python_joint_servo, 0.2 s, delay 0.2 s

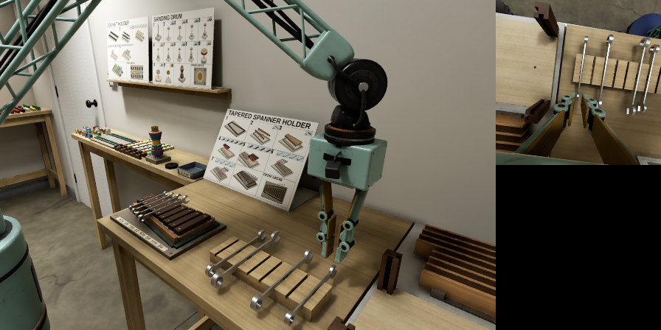R joints 54 43 85 0 53 -54, 545 -700 90, -1 1 -100, -1 100 1, 16. Torso joints 86. Base. Camera 12 -930 481, 70 62 -34, 66 -75 -1
arm.servo_j([0.936, 0.757, 1.485, 0.000, 0.918, -0.945])
arm.gripper.move(0.016)
torso.move(0.086)
base.move(0.000, 0.000, 0.000)

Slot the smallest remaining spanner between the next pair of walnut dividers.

arm.servo_j([0.933, 0.754, 1.506, -0.009, 0.880, -0.935])
